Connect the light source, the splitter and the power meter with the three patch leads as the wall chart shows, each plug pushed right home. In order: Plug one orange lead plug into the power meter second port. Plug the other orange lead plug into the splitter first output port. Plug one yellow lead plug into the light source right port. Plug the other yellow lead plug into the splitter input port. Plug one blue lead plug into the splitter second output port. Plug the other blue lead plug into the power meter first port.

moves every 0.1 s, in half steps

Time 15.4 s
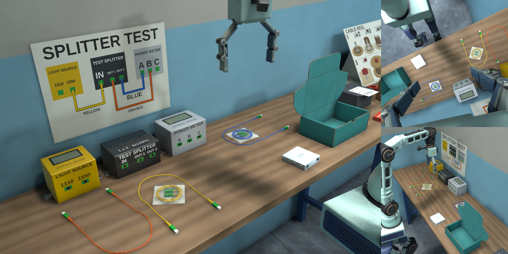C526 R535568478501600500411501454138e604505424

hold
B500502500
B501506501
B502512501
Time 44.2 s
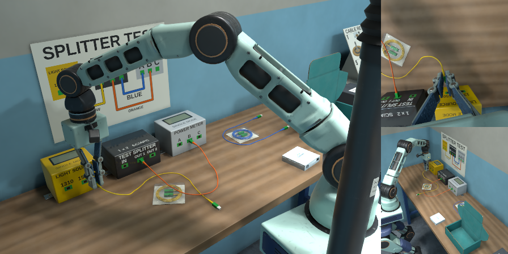C526 R429633447500600500427500431008e510538424

R464538535501524502500
R475536531501510502500
R486522520
R493510509
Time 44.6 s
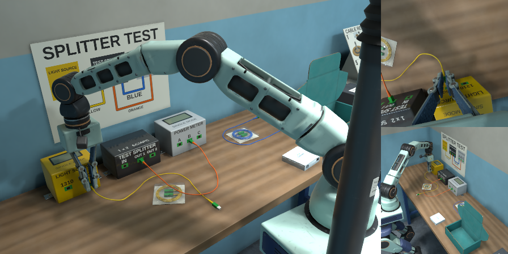C526 R423640453500600500420500440008e504547427

hold
hold
hold
R498500501
R495500504
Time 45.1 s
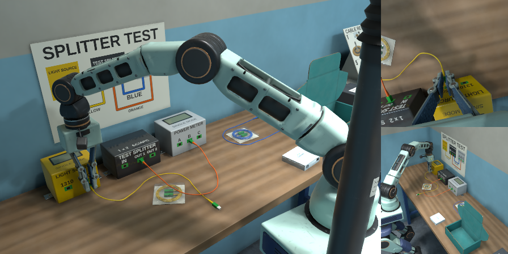C526 R423641453500600500420500440008e503548427

R494500507
R493500509
R493500509
R493500509501500502500
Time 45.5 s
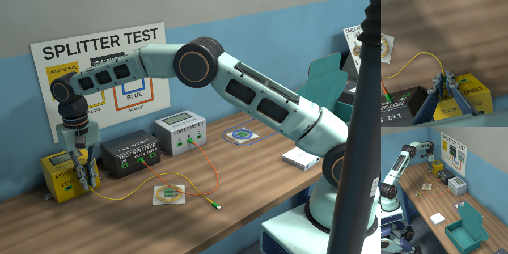C526 R421641455500600500420500440008e502550428

R493500509
R491500510503500501500
R490500512
R488498515503500503500
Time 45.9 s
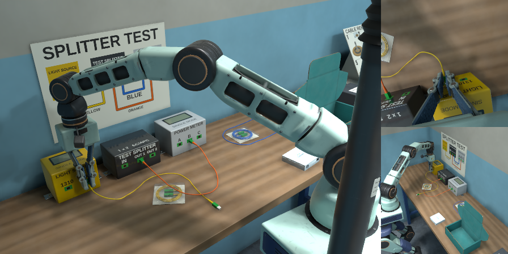C526 R421641455501600500420501440008e501552428

R487498517
R484498519504500505500
R482498521
R485498518504500505500
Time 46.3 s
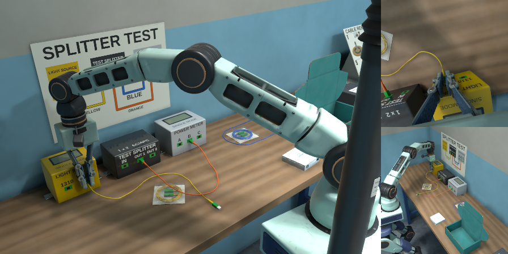C526 R420641457501600500420500440008e501554429

R484498521
hold
hold
R495500508504500505500
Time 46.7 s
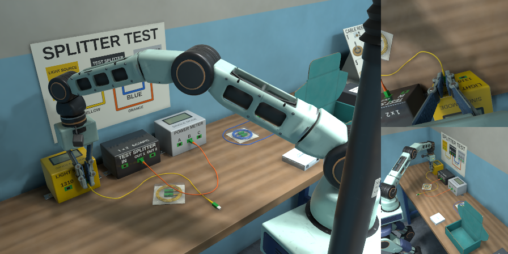C526 R420641457501600500420500440008e500554429

R501500497501500504500
R503500497
hold
R501500497499500498500
